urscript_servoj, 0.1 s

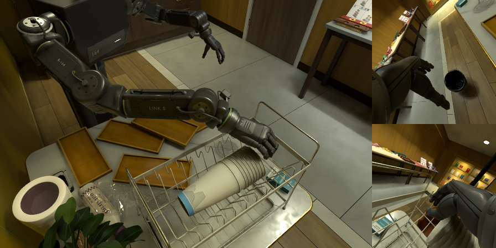R joints 77 16 -62 43 46 -34 35, 810 -133 1031, 42 25 -87, 90 -4 43, 14, tips 13 26 104, 18 53 105, 3 52 105, -11 53 102, -23 55 92. L joints -33 53 31 125 53 -65 13, 384 420 882, 0 0 -100, -100 0 0, 81, tips 13 10 103, 18 -89 104, 3 -89 105, -11 -90 102, -24 -88 86. Torso joints 717. Base. Camera 839 -569 1509, -37 59 -71, 85 53 0
servoj([1.3392, 0.2815, -1.0741, 0.7492, 0.7976, -0.5978, 0.6106]) # right
rq_move(210) # right
set_thumb([0.013, 0.026, 0.104]) # right
set_index([0.018, 0.053, 0.105]) # right
set_middle([0.003, 0.052, 0.105]) # right
set_ring([-0.011, 0.053, 0.102]) # right
set_little([-0.023, 0.055, 0.092]) # right
servoj([-0.5790, 0.9251, 0.5480, 2.1757, 0.9263, -1.1273, 0.2185]) # left
rq_move(0) # left
set_thumb([0.013, 0.010, 0.103]) # left
set_index([0.018, -0.089, 0.104]) # left
set_middle([0.003, -0.089, 0.105]) # left
set_ring([-0.011, -0.090, 0.102]) # left
set_little([-0.024, -0.088, 0.086]) # left
set_torso([0.717])
set_base([0.000, 0.000, 0.0000])

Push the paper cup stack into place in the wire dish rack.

servoj([1.3148, 0.3155, -1.0708, 0.7982, 0.7847, -0.5991, 0.6265]) # right
rq_move(211) # right
set_ring([-0.011, 0.054, 0.102]) # right
